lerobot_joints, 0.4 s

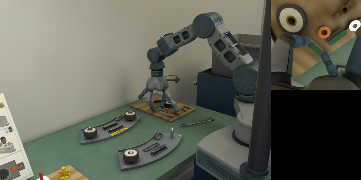R joints 44 -62 38 90 1 52 -83, 597 21 33, 0 0 -100, -20 98 -1, 41, tips 0 -29 158, 124 0 138, 0 31 158, -124 0 138. Torso joints 564. Camera -448 787 582, 80 -49 -34, -53 -85 -4
{"j1.pos": 43.7, "j2.pos": -62.0, "j3.pos": 37.7, "j4.pos": 90.0, "j5.pos": 0.5, "j6.pos": 52.2, "j7.pos": -83.4, "grip.pos": 26, "thumb_x.pos": 0.0, "thumb_y.pos": -29.2, "thumb_z.pos": 158.2, "index_x.pos": 124.0, "index_y.pos": 0.0, "index_z.pos": 138.1, "middle_x.pos": 0.0, "middle_y.pos": 30.8, "middle_z.pos": 158.2, "ring_x.pos": -124.1, "ring_y.pos": 0.0, "ring_z.pos": 138.0, "t1.pos": 564.3}

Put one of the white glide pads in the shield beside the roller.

{"j1.pos": 43.7, "j2.pos": -62.0, "j3.pos": 37.7, "j4.pos": 90.0, "j5.pos": 0.5, "j6.pos": 52.2, "j7.pos": -83.4, "grip.pos": 14, "thumb_x.pos": 0.0, "thumb_y.pos": -11.0, "thumb_z.pos": 149.2, "index_x.pos": 114.6, "index_y.pos": 0.0, "index_z.pos": 145.1, "middle_x.pos": 0.0, "middle_y.pos": 2.4, "middle_z.pos": 143.5, "ring_x.pos": -114.7, "ring_y.pos": 0.0, "ring_z.pos": 145.1, "t1.pos": 564.2}
